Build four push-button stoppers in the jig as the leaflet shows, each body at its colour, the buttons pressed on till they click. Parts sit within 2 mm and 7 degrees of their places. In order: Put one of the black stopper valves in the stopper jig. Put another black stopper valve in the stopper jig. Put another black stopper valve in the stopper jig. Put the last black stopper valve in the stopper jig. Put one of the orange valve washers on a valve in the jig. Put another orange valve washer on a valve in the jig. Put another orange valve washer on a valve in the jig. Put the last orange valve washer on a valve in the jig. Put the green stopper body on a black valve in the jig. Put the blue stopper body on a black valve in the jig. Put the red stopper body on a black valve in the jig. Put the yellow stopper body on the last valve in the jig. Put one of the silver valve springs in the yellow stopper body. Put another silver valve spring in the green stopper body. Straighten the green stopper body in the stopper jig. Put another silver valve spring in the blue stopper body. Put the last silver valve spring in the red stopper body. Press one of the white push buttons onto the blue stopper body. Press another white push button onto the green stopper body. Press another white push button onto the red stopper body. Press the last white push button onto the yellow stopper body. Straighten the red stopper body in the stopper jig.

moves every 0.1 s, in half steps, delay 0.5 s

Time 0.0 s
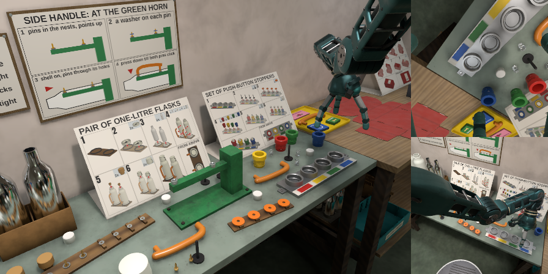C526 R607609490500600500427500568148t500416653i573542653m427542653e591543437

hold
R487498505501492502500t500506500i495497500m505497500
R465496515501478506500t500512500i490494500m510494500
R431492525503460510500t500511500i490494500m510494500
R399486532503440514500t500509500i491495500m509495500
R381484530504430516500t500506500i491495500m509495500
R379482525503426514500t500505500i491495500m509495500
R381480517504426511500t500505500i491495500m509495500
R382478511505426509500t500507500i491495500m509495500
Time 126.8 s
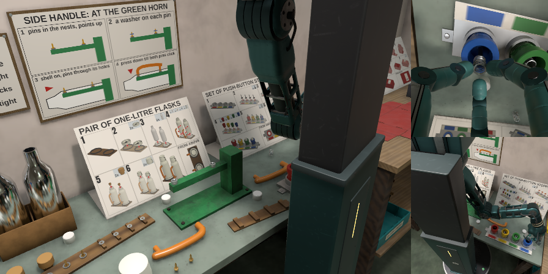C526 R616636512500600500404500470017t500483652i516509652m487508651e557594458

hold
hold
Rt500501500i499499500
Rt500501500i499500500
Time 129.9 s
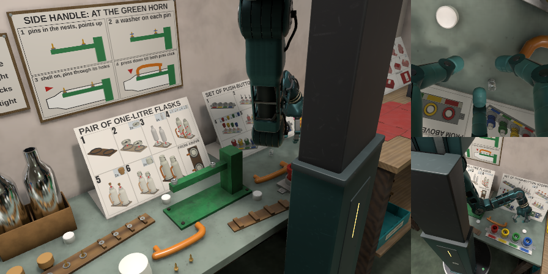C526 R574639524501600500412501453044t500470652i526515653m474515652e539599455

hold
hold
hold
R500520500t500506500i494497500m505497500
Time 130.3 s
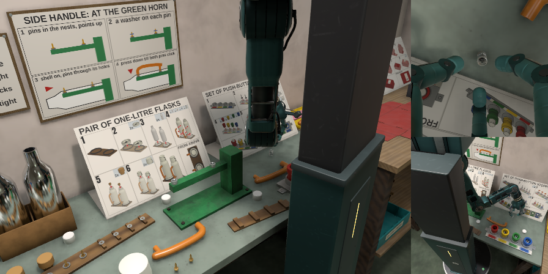C526 R558645529501600499415500447044t500470652i526515653m474515652e535599455

R500540500t500511500i489494500m510495500
R502540499t500512500i489494499m510494500
R502528499t500505500i494497499m505497500
R500514500t500504500i497498500m505497500
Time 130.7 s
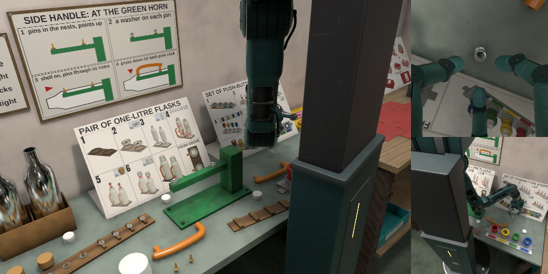C526 R557646529500600500415500447044t500470652i526515653m474515652e535599455

R500504500t500502499i497498499m502499499
Rm502499499
Rt500502499i497498499m502499499
hold
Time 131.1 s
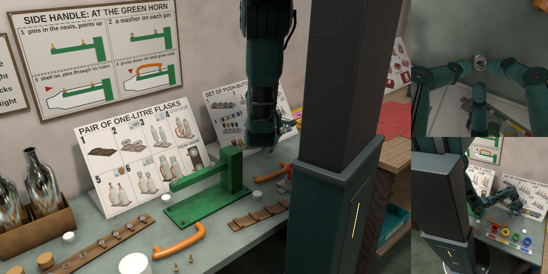C526 R557654529500600500415500447021t500481653i516509652m483510653e535599455

hold
hold
R500498500
R501484497
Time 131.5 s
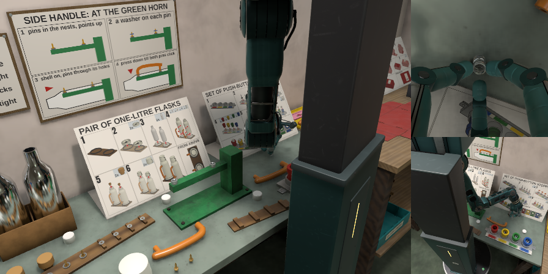C526 R557655529500600500415500447018t500482652i515509652m485508652e535599454

R501464490500504500500
R507446471500508500500
R510436453500514500500
R513442433500520500500
R516452418498522501500
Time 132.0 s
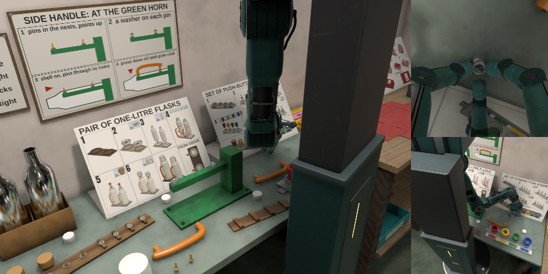C526 R557654529500600500415500447017t500482652i515508653m486508651e535599454

R519462407498526501500
R519470404497528499500
R518474402497528499500
R518476402498528501500
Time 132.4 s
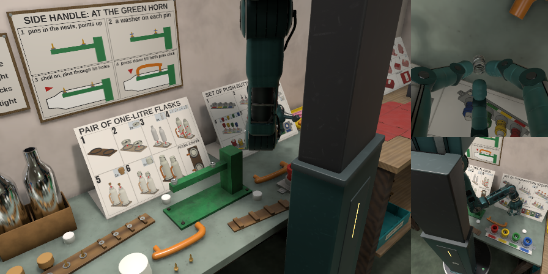C526 R558644523500600501412500452017t500482652i515508653m486508651e535600451

R519482404498528501500
R518490410497526499500
R514502430497520499500
R508510454499514498500
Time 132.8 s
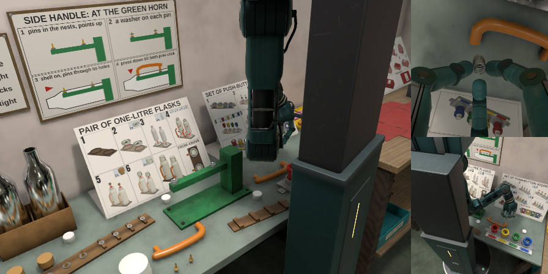C526 R563634501500600501404500472017t500482652i515508653m486508651e534603435

R506508478
hold
R500500500498500501500
hold
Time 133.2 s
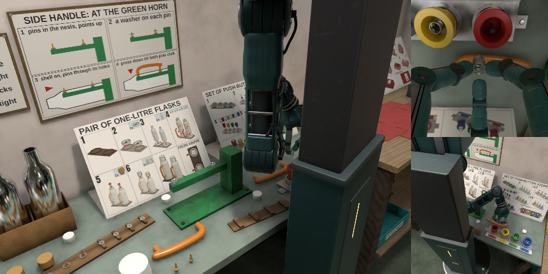C526 R567631481500600500400500492017t500482652i515508653m486508651e530602423

hold
R497508499
R495518496
R498520497
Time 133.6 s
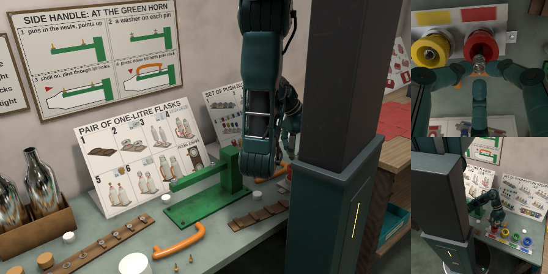C526 R568632477500600500400500496017t500482652i515508653m486508651e529602420

R499518498
R500520500
R500522500
R500518500
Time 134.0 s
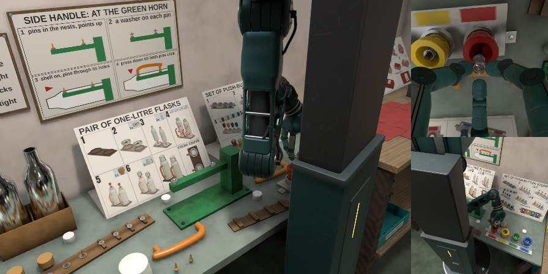C526 R567633477500600500400500496017t500482652i515508653m486508651e528602419

R498510501
hold
hold
hold
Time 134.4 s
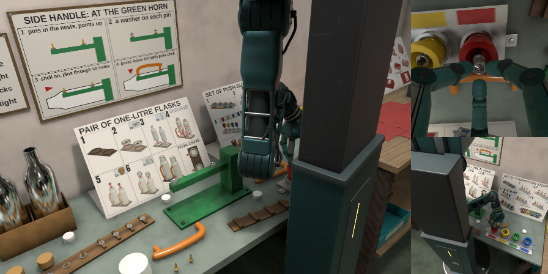C526 R567637476500600500400500496017t500482652i515508653m486508651e528602418

Rt500501500i499499499
Rt500499500i499500500
Ri501501500m499501500
Rt500498500i502501500m498501500
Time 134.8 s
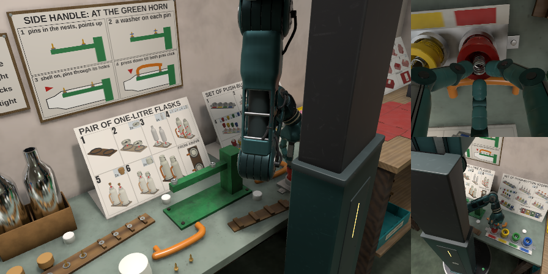C526 R567639476500600500400500496017t500482652i514508653m486508651e528601417

Rt500498500i503502500m497502500
Rt500497500i503502500m497502500
Rt500495500i505503500m495503501
hold
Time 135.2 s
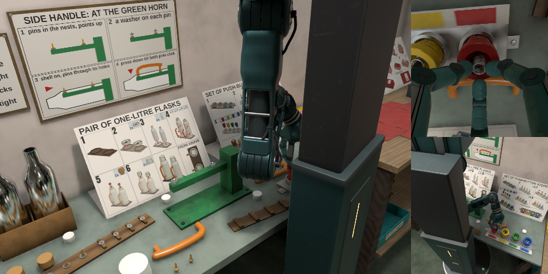C526 R567639477500600500400500496018t500482652i515508653m486508651e528601417

Rm497502501
hold
Rm499501500
hold
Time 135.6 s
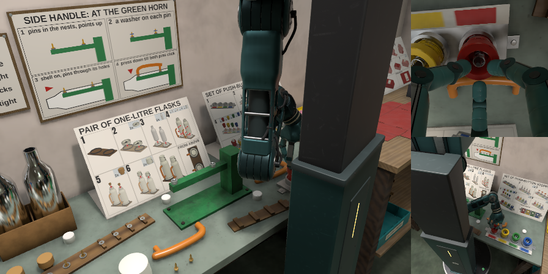C526 R567639477500600500400500496024t500479652i517510652m483510651e528601417

hold
R498480501t500494500i505503500m495503500
R494462506500498500500t500490500i509505500m491505500
R481464520500494500500
R463472537500488500500
R441482554500480500500
R423488566500474500500
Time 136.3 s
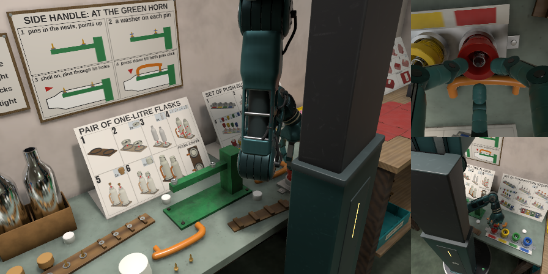C526 R567639476500600500400500496032t500475652i521512652m479512652e528601417

R412492568501472502500
R410492564499470503500
R406492557499468503500
R402492550501466502500
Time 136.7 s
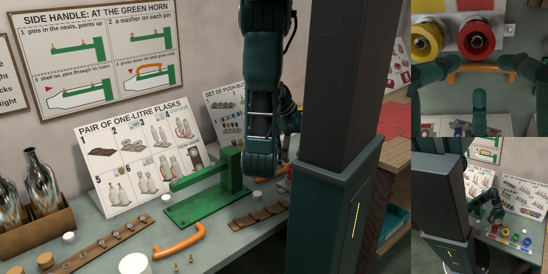C526 R563632481500600500400500491051t500466652i529517652m471517652e530602421

R397492542501464502500
R396492531499462503500
R397492517499462503500
R397492505501462502500
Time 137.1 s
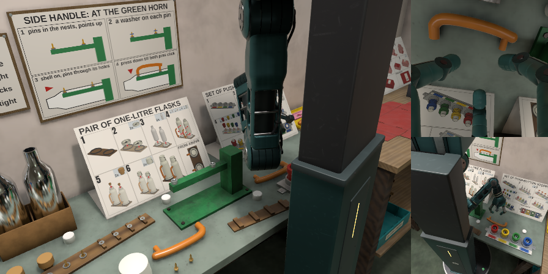C526 R544630495501600500404501471052t500466652i529517652m471517652e532603432

R400492490501462502500
R402494477499460503500
R405498462499460503500
R407500449499462503500
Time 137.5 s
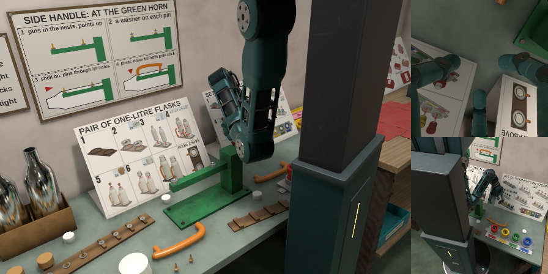C526 R519628505501600500418501443052t500466652i529517652m471517652e527602442

R415506438498464501500
R419512429498464501500
R424514421499466503500
R430514416499468503500
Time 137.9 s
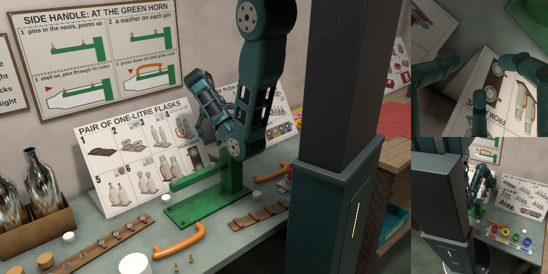C526 R497626502501600500438501422052t500466652i529517652m471517652e522601443

R436516410498470501500
R442518409498472501500
R451520417498476501500
R461526430498482501500
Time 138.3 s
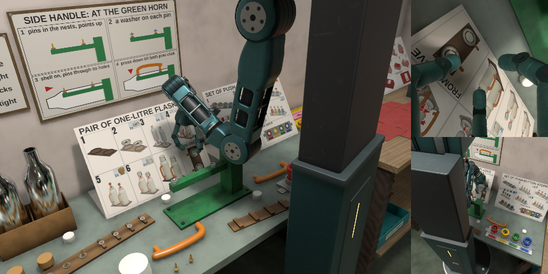C526 R480627489501600500459501409052t500466652i529517652m471517652e520601440

R475546456498488501500
R491564480498494501500
R498564492
R499552498
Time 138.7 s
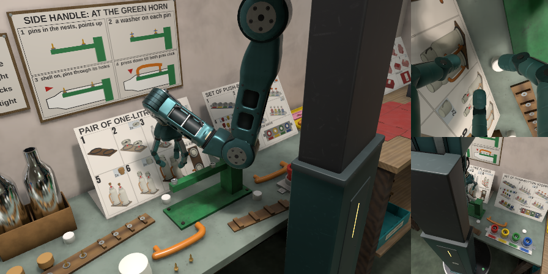C526 R464631468500600501483501401052t500466652i529517652m471517652e519601434

R501530502
hold
hold
hold
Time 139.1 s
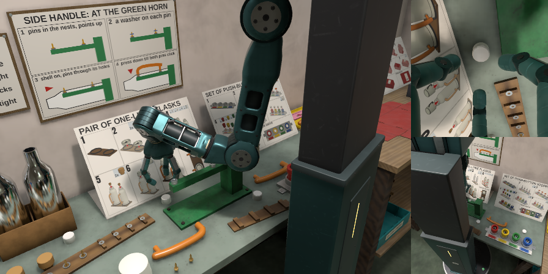C526 R460640460501600501491501400052t500466652i530517652m470517652e520602432

R500520500t500505500i496498500m504498500
R499540498
R499538498t500505500i496498500m504498500
R500528500t500505500i496498500m504498500
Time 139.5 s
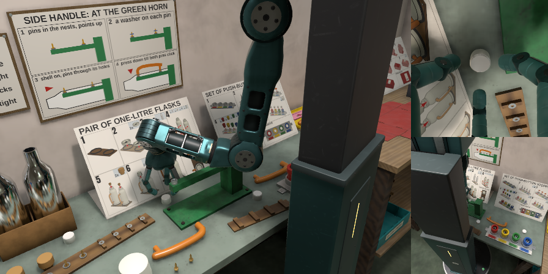C526 R460647459500600500491500400052t500466652i530517652m470517652e522602432

R500516500t500505500i496498500m504498500
Rt500505500i496498500m504498500
Rt500505500i496498500m504498500
Rt500505500i496498500m504498500
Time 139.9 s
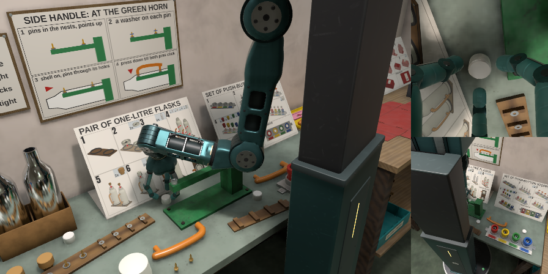C526 R460654459500600500491500400043t500470652i526515652m474515652e523602432

Rt500505500i496498500m504498500
Rt500505500i496498500m504498500
Rt500505498i494496497m506496497
R501498502t500514493i481489490m519489490
